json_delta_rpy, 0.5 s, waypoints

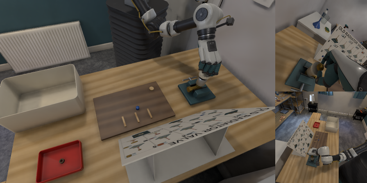R 625 -298 151, 3 -2 -100, 79 -61 3, 13, tips 17 25 107, 18 63 108, 6 43 74, -10 40 66, -21 39 60. Base. Camera 696 -821 584, -41 46 -79, 76 66 -1

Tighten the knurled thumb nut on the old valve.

{"arm": {"position": {"x": -0.1, "y": 0.0, "z": 0.2}, "rotation": {"roll": 0.1, "pitch": 0.1, "yaw": -0.1}, "grip": 0.00, "thumb": {"thumb_x": 1.7, "thumb_y": 15.7, "thumb_z": -6.3}, "index": {"index_x": 2.5, "index_y": -14.3, "index_z": -8.4}, "middle": {"middle_x": 0.0, "middle_y": 0.0, "middle_z": -3.0}, "ring": {"ring_x": 0.0, "ring_y": 0.0, "ring_z": -3.0}, "little": {"little_x": 0.9, "little_y": 0.0, "little_z": -3.4}}, "base": {"forward": 0.1, "left": -0.1, "turn_left": 0.0}}
